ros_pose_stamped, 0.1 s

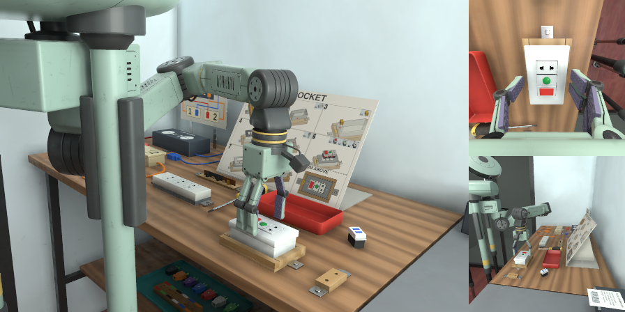R 363 -278 66, 0 0 -100, -91 41 0, 82. Base. Camera -330 -461 384, 91 33 -27, 35 -94 4
pose: {position: {x: 0.3631, y: -0.2775, z: 0.0663}, orientation: {x: 0.544, y: -0.839, z: 0.000, w: 0.002}}
gripper: {position: 0.0823}
base: {forward: 0.0000, left: 0.0000, turn_left: 0.000}

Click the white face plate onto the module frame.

pose: {position: {x: 0.3634, y: -0.2779, z: 0.1056}, orientation: {x: 0.544, y: -0.839, z: 0.001, w: 0.002}}
base: {forward: 0.0001, left: 0.0000, turn_left: 0.000}
